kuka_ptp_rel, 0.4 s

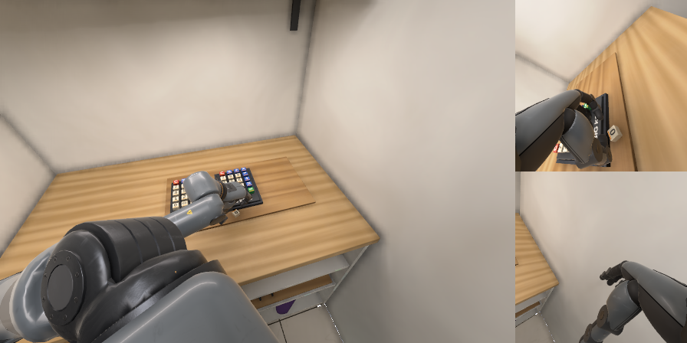R joints 95 68 -53 136 85 -98 89, 449 -54 408, 0 0 -100, 100 -1 0, 96, tips 17 -13 122, 29 106 123, 6 107 125, -18 107 121. L joints -49 38 16 140 25 -54 9, 328 449 49, 2 20 -98, -100 -2 -3, 14, tips 17 -25 107, 26 -68 109, 6 -43 75, -13 -40 67. Torso joints 666. Base. Head 50 42. Camera 104 64 608, 48 57 -67, 76 -65 0

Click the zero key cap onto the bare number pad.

R: PTP_REL {A1 -0.02, A2 0.06, A3 0.02, A4 0.03, A5 0.01, A6 0.02, A7 -0.02}
L: PTP_REL {A1 0.69, A2 -1.84, A3 -3.38, A4 -3.71, A5 -3.03, A6 3.49, A7 -1.02}
L: GRIP(12.3)
L: SET_thumb({thumb_x -0.5, thumb_y -2.1, thumb_z -0.5})
L: SET_index({index_x 0.2, index_y 2.6, index_z -0.1})
